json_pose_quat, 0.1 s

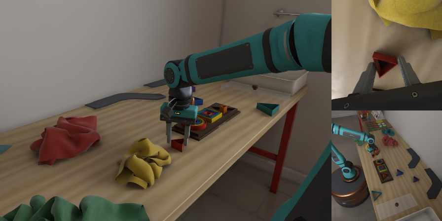R 367 -215 30, 0 0 -100, 100 10 0, 45. Camera 161 527 462, 29 -87 -39, -94 -33 3
{"arm": {"position": [0.367, -0.215, 0.030], "rotation": [0.000, 0.672, 0.740, 0.001], "gripper": 0.045}}

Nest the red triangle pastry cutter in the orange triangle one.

{"arm": {"position": [0.367, -0.214, 0.026], "gripper": 0.042}}
